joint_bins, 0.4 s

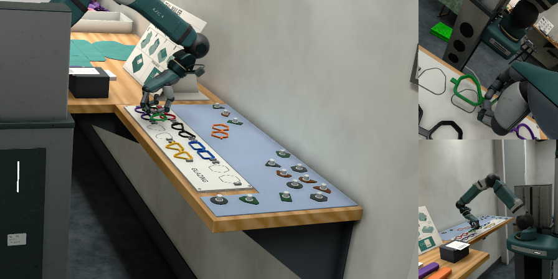R joints 87 33 92 93 -171, 58 -410 33, -10 1 -100, 8 100 0, 0, tips 17 35 106, 19 53 108, 7 45 63. Torso joints 485. Base. Camera -1787 194 653, 87 -37 -33, -35 -93 11

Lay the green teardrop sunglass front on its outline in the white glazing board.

128 128 128 128 129 1 128 128 128 128 128 128 128 128 128 128 71 128 128
